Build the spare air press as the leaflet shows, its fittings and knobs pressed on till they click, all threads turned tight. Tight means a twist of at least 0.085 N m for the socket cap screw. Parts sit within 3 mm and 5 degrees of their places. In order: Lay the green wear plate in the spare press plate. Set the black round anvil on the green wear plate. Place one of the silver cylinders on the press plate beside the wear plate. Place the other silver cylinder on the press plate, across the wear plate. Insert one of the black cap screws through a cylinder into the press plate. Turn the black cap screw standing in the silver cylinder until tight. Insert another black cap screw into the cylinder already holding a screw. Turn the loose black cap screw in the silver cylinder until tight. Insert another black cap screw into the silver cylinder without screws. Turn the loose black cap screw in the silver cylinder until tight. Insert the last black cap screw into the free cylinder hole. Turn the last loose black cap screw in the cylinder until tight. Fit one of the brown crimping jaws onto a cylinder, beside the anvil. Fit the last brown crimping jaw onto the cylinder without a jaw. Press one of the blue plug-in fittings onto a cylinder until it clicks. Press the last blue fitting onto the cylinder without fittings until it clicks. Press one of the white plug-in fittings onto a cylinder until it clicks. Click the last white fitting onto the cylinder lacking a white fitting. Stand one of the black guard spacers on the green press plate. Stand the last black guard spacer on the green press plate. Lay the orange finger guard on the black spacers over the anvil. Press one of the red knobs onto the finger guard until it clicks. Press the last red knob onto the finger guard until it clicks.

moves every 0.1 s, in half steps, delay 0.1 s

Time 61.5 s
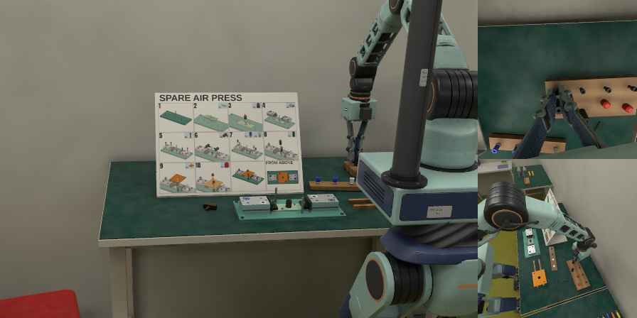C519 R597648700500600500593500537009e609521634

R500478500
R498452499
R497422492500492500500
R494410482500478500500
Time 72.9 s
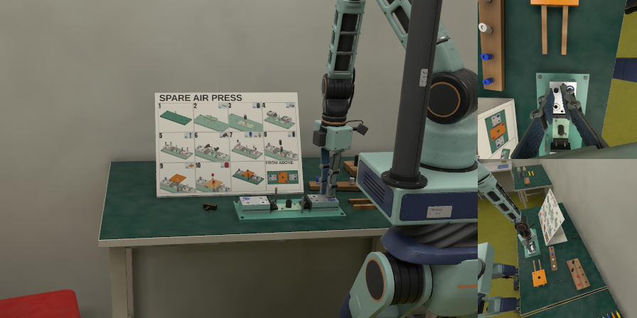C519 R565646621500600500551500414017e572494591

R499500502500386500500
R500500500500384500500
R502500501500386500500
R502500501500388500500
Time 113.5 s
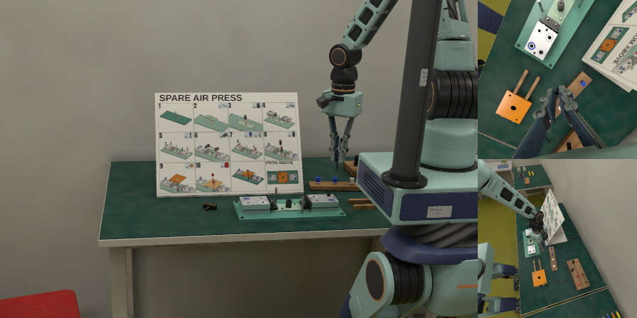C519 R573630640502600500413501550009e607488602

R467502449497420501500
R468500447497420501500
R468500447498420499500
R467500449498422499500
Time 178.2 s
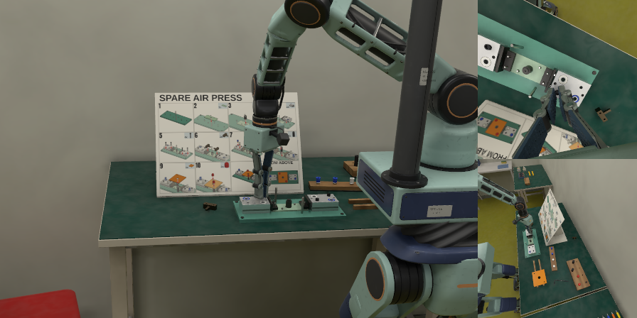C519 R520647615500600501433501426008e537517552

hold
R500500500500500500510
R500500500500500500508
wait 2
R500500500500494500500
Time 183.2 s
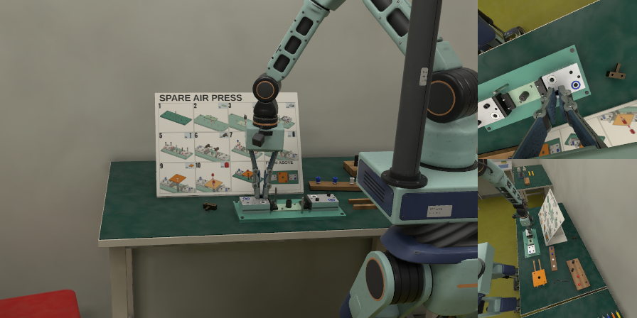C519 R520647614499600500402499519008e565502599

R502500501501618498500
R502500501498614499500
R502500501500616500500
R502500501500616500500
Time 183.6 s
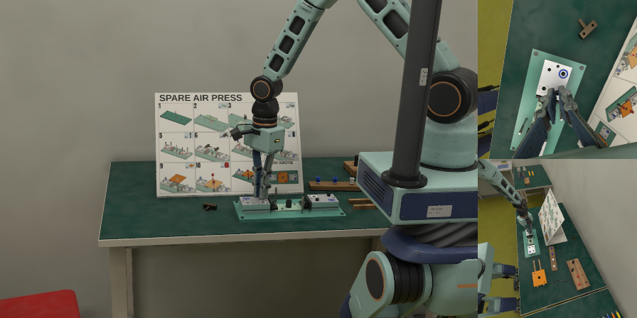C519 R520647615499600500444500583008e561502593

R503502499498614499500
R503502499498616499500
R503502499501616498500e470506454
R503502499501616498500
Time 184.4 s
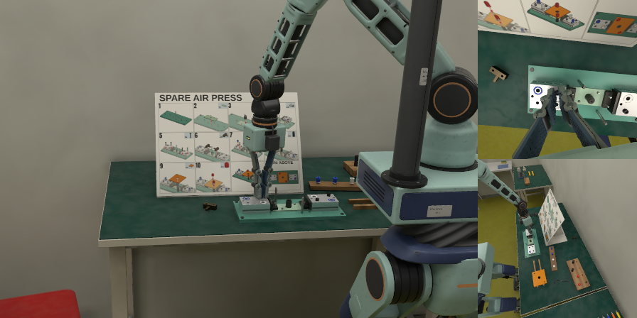C519 R520647615500600500592500538008e551503577

R501502498500616500500
R501502498500610500500
R501502498500572500500
hold
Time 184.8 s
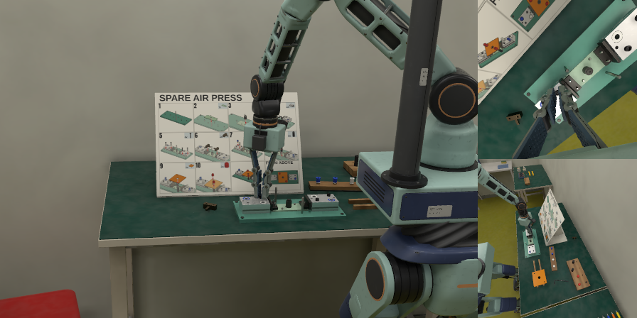C519 R520647615500600501589500454008e546506568

hold
hold
R501502498498518499500
R501502498498536499500
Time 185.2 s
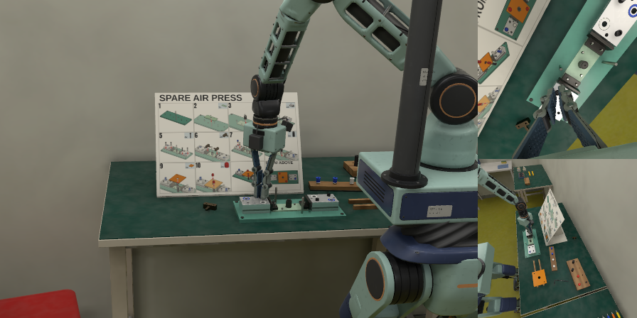C519 R520647615500600501583501444008e545507567

R501502498500542500500
R501502498500542500500
R501502498500544500500
R501502498500544500500e487514479
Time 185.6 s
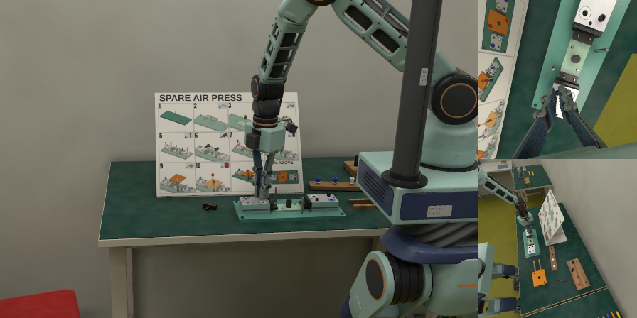C519 R520647615500600501563501422008e544508565

R501502498498544499500
R501502498498542499500
R501502498500542500500
R501502498501542498500
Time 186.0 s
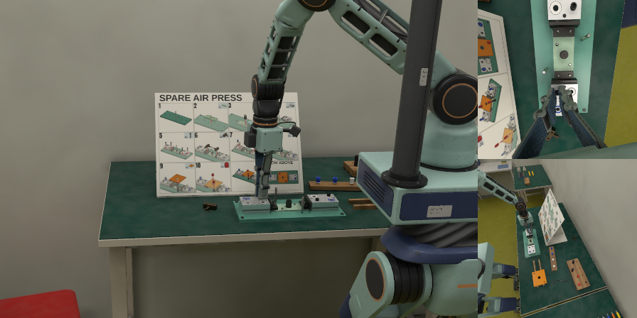C519 R520647615500600500535500406008e542510561

R501502498501532498500
R500500500500498500500
hold
hold
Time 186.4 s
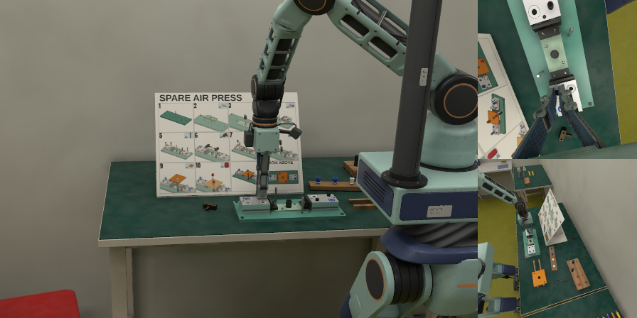C519 R520647615500600501517501402008e541511559

hold
hold
R500500500500512500500
R500500500500526500500
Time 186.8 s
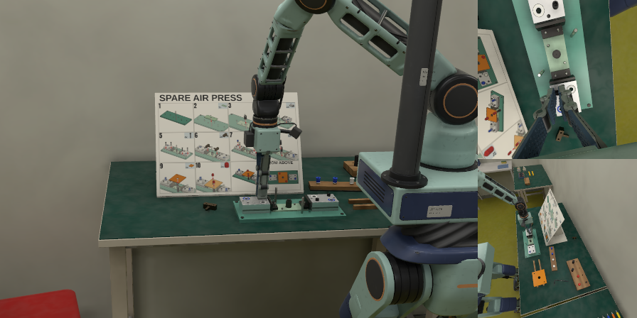C519 R520647615500600501519501402008e541511560

R500500500500532500500
R500500500500530500500
R500500500500520500500
hold
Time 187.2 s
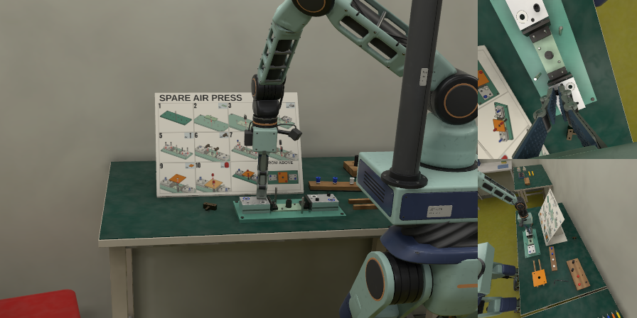C519 R520647615500600501498501400008e540512558

hold
R500500500500502500510
R500500500500502500509
hold
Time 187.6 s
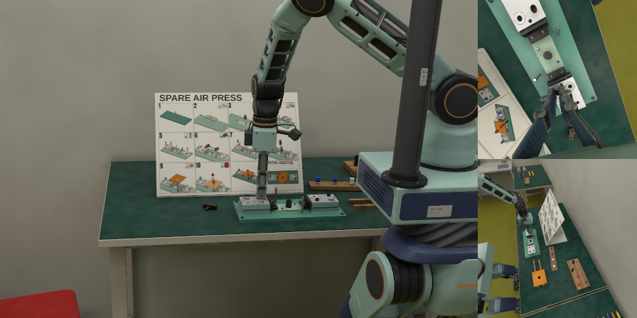C519 R520647615500600501496501400011e540513558

hold
R500498500
R500478500
R507458503
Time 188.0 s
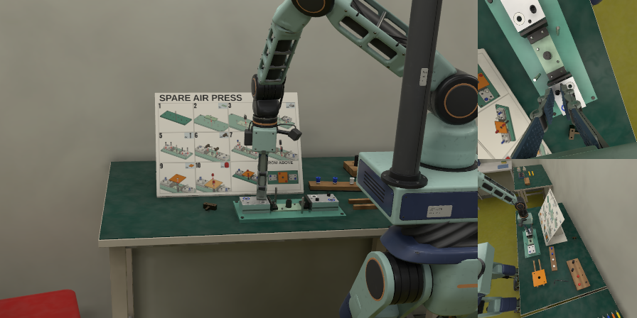C519 R520646615501600501496501400017e540513558

R533452519
R564458538500500500507e527466518
R586474552e527472538
R598492560500498500500e526480557
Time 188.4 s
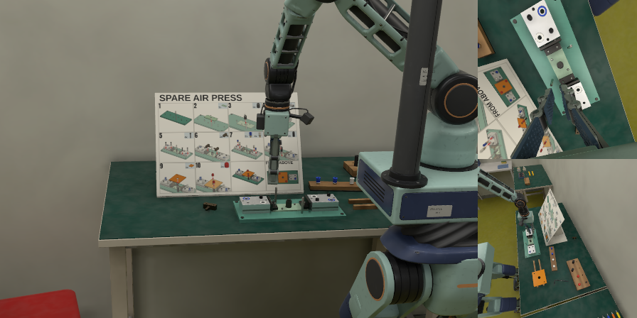C519 R530636621500600501496501400020e545506558

R602498568500490500500
R603498570501482498500
R599500573501474498500
R598500577501466498500
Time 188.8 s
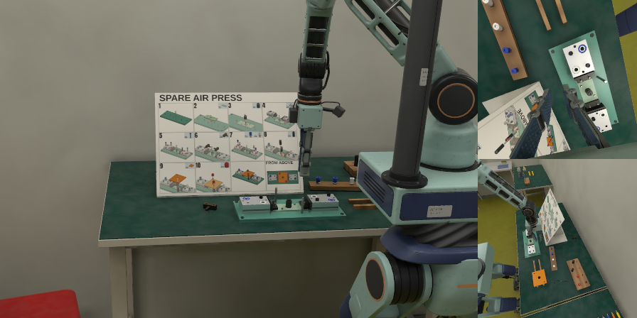C519 R555636638500600501509501400024e554501578

R594500580501456498500
R591498578501450498500
R593498581501448498500e543508577
R592500581500448500500e546512574
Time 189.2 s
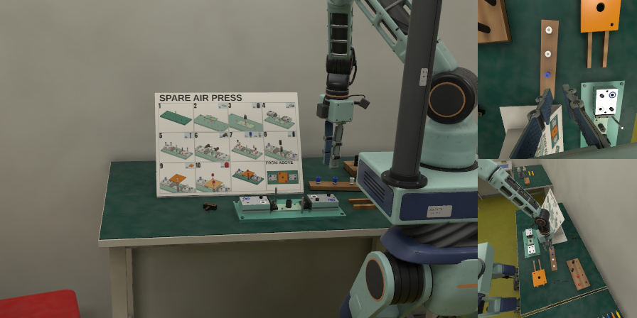C519 R573636653500600500539500408024e561501591

R593500581500446500500e553514575
R592500581503446499500
R592500581503448499500
R590498580501448498500
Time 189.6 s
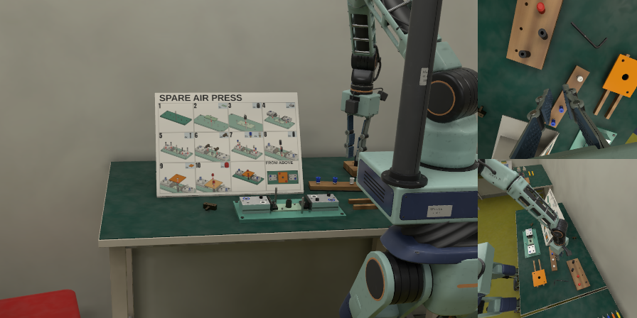C519 R593636671500600500572500431024e573504608

R593498581501446498500
R592498581502448501500
R593500581502448501500
R593500581503446499500e567544553
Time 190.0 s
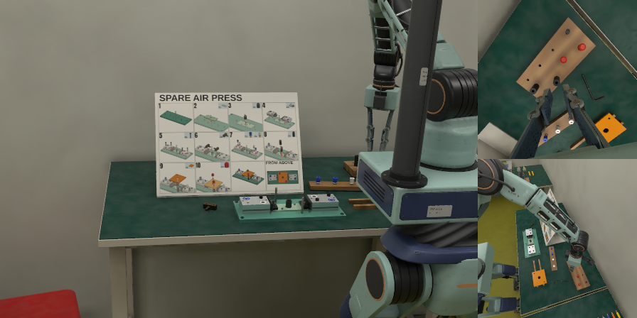C519 R614636688500600500593500464024e587510622

R587500576503450499500
R576500567501456498500
R556514548501470498500
R528526525502484501500
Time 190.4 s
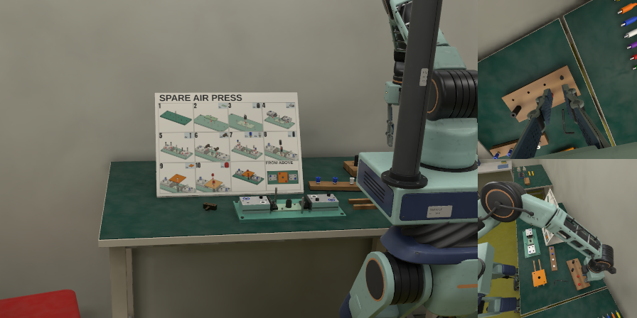C519 R632636704500600499600500499024e602520633

R509520508
R501504503503498499500
hold
hold
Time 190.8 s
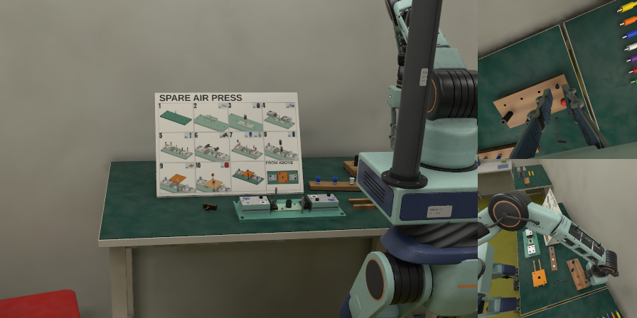C519 R634639706500600500600500504024e606525636

R500520500
R500538500
R500542500
R500532500
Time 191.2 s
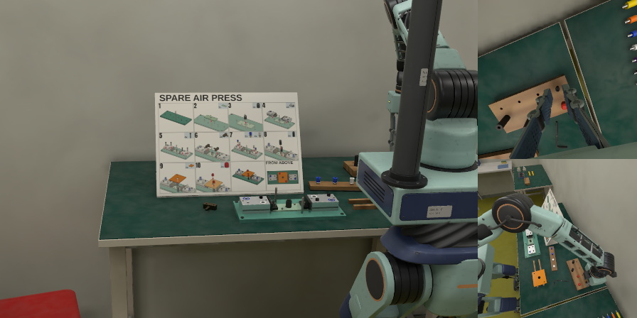C519 R634645706500600500600500504024e606527637

R500520500
hold
hold
R500498500500500500476
R500500500
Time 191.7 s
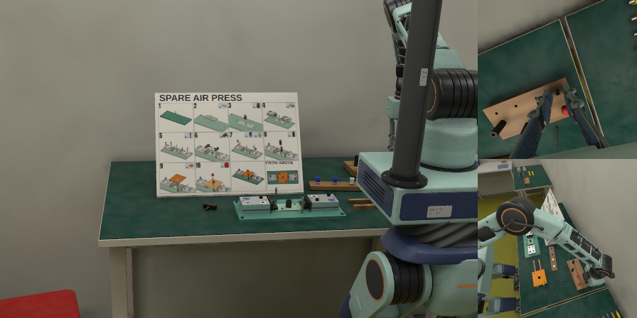C519 R634648706500600500600500504024e606529638

hold
hold
hold
hold
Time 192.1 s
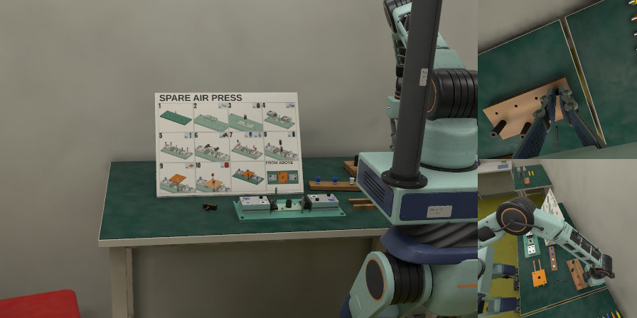C519 R634648706500600500600500504009e606529638

hold
hold
R500478500
R498452499
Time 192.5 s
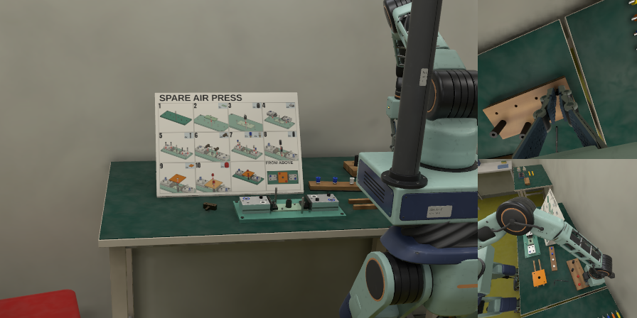C519 R634648706500600500600500504008e606529638

R491424492500492500500
R480414481498478499500e484440467
R456436461498454499500e476434459
R435470444498432499500e474436454
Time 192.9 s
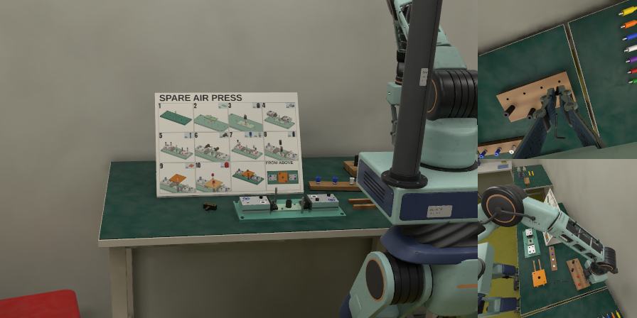C519 R632634704500600501599500512008e605519633

R425492435498422499500e478444454
R423498432500418500500e482448455
R424500433499420502500
R424500435497422501500
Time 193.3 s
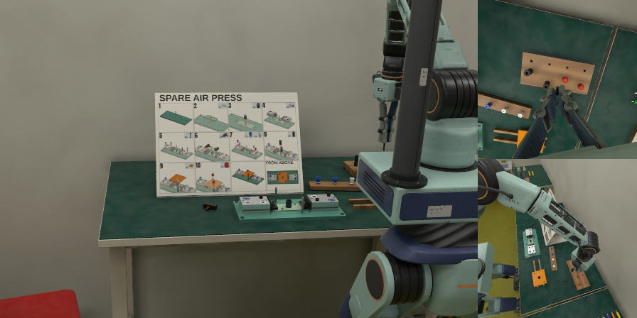C519 R616630691500600501578499563008e600506622

R424500435498420499500
R425500435498422499500
R425500435498422499500
R424500435500420500500
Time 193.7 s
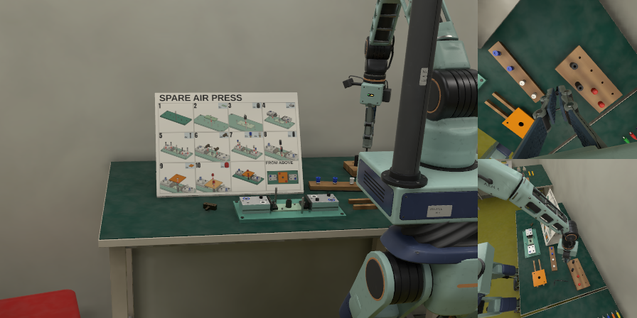C519 R600630676500600500528500596008e598497613

R425500435500422500500
R424500433499420502500
R424500433497422501500
R425500435498422499500e483488473
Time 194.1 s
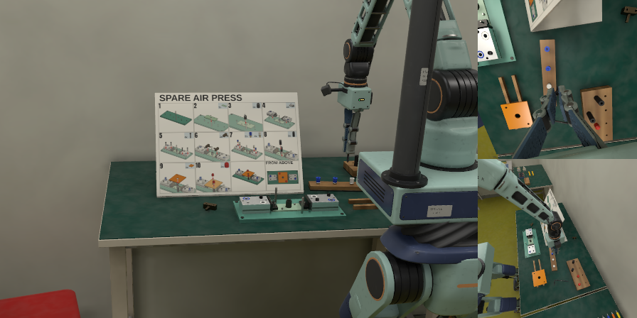C519 R583630661500600501467499594008e596492606

R424500435500422500500e481490474
R424502435500422500500
R424500435499420502500
R424500435499420502500
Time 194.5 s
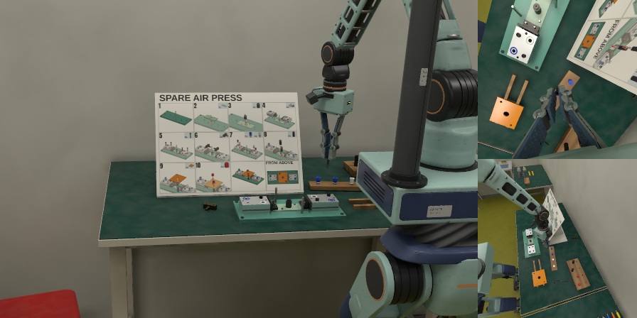C519 R566630647500600500419500559008e592489600

R423500436500422500500
R422500438500422500500
R421500440498422499500
R417500440499420502500
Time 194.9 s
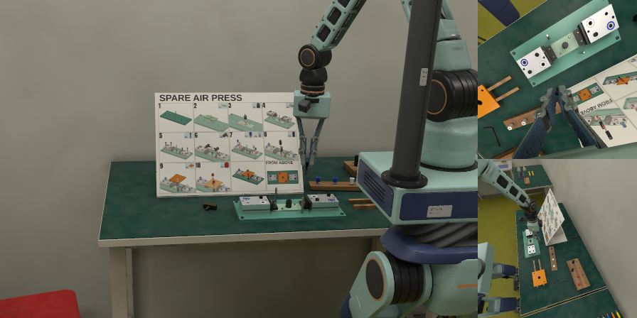C519 R549630633500600500400500502008e589489597

R418500443499424502500e468510497
R418500443500422500500
R417500445500422500500
R418502443500422500500
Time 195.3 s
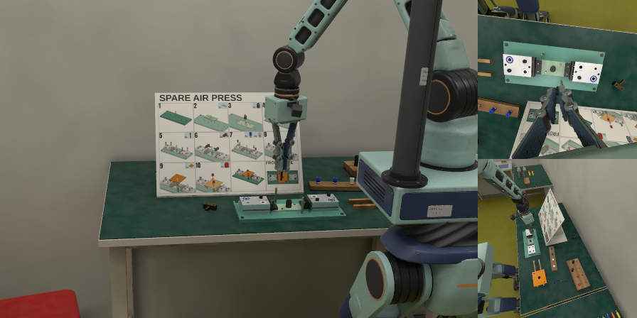C519 R531630620500600500417500444008e582491597

R423502447499426502500
R431504453499434502500e473528521
R454518470499456502500e478530525
R476530485499478502500e483528525
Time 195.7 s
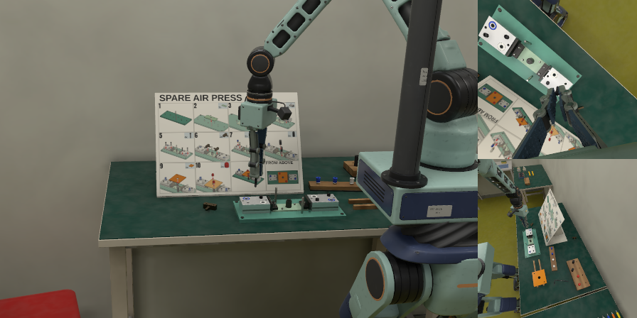C519 R514630608500600500460500408008e574497600

R492522494499492502500e493518517
Re500506504
hold
hold
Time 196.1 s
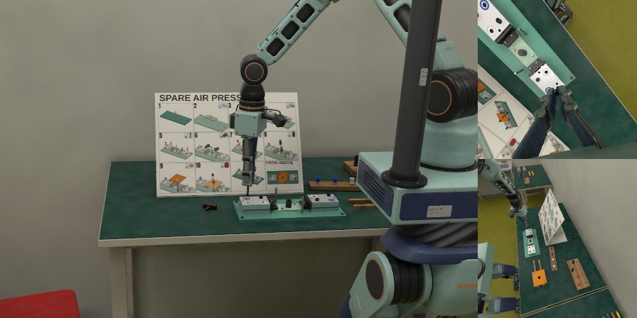C519 R511635606499600499470499404008e572501603

hold
R502504501503500499500
R502506501
R500508500
R500510500
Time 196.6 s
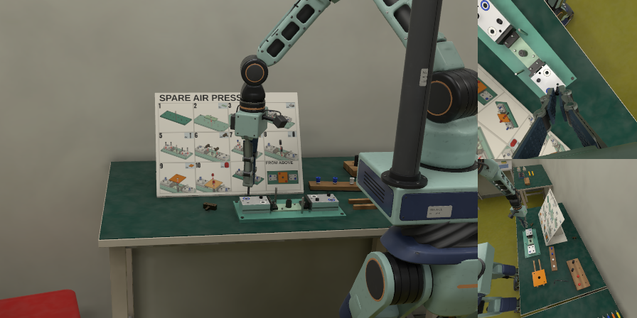C519 R511635606500600501470500405008e571501602

R500510500
R500510500
R500510500
R500510500
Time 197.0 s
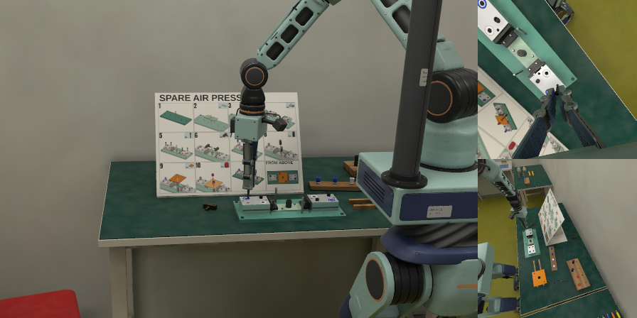C519 R511637606500600501470500405008e570502603

R500508500
R500510500
R500510500
R500510500
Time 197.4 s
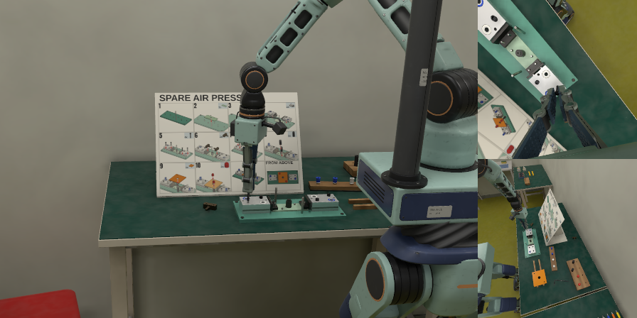C519 R511640606500600501470500405008e569503604

R500510500
R500510500
R500510500
R500508500
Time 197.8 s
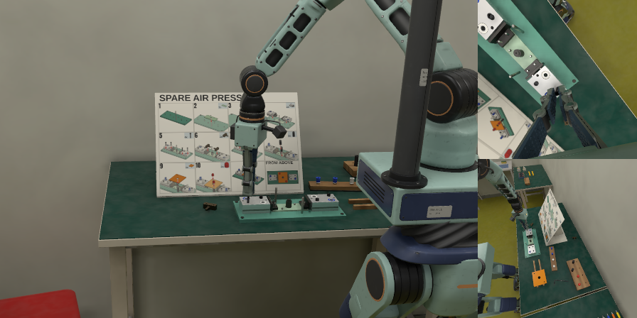C519 R511642606500600501470500405008e568504604

R499508502
R499510502
R500510500
R500510500
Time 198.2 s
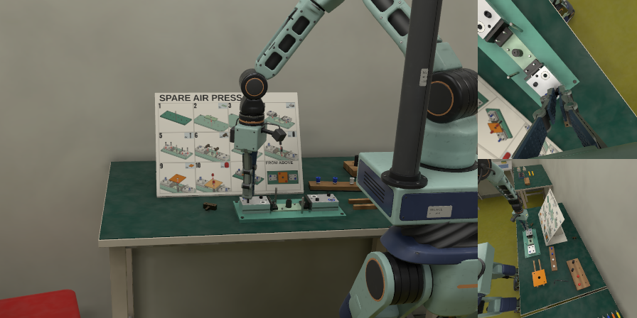C519 R511644606500600501470500405008e567505605

R500510500
R500510500
R500510500
R500510500
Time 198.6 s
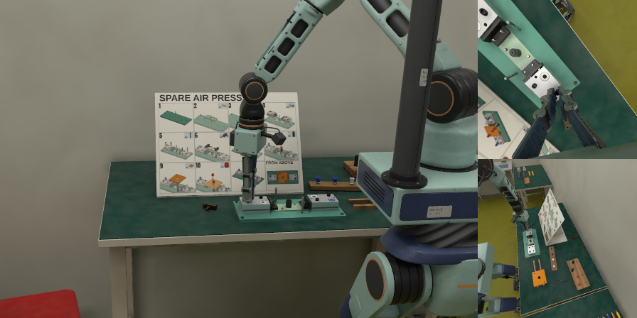C519 R511646606500600501470500405008e566507605

R500510500
R500500500
hold
hold
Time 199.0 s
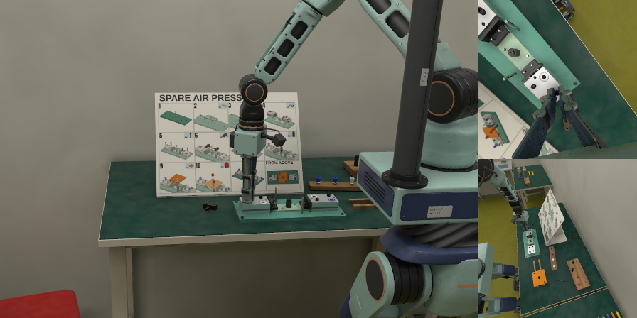C519 R511647606500600501470500405008e565507605

hold
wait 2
R502502501500550500500
R502502501500598500500
R500502500500614500500
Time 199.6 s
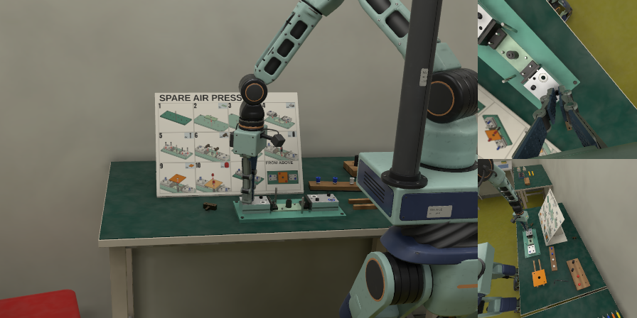C519 R511647606500600500456500410008e565507604

R500504500499614502500
R500502500501614503500e475490457
R500502500500616500500
R500502500500614500500
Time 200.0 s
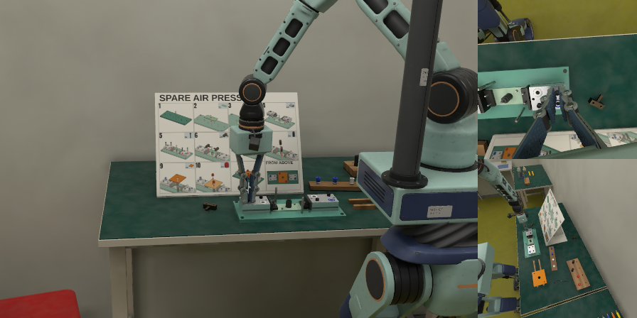C519 R511647606500600501403500476008e560504596

R500502500500614500500
R500502500500616500500e478498456
R500502500501616503500
R500504500501614503500
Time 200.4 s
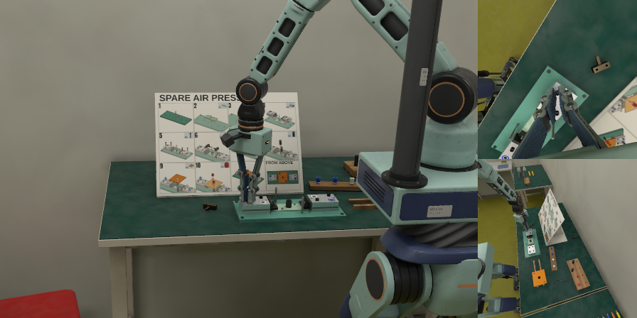C519 R511647606500600500420500560008e556503587

R499504502500616500500
R499504502500616500500
R499504502500616500500
R499504502499616502500e478508456
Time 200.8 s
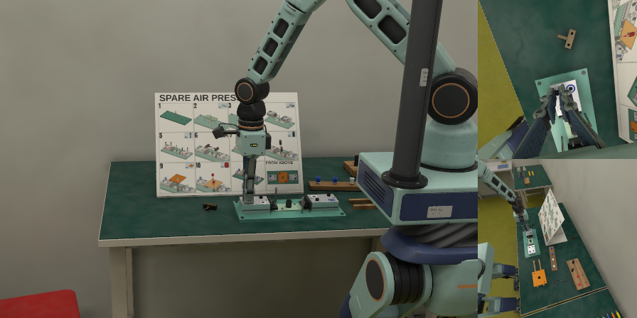C519 R511647607500600501494499600008e552503579

R499504502501616503500
R499504502502616501500
R499504502500614500500
R499504502500616500500
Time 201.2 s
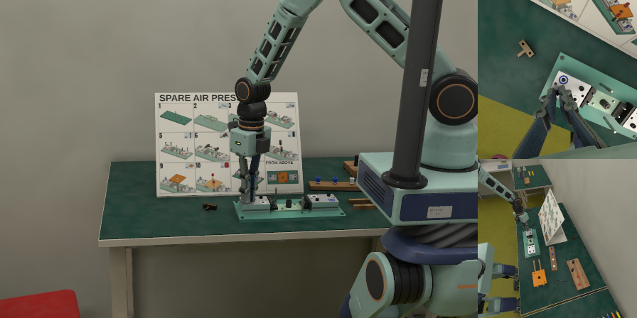C519 R511647607500600501573499568008e548505570

R501504503500616500500
R502504501502616501500
R502504501502614501500e478522454
R502504501500616500500
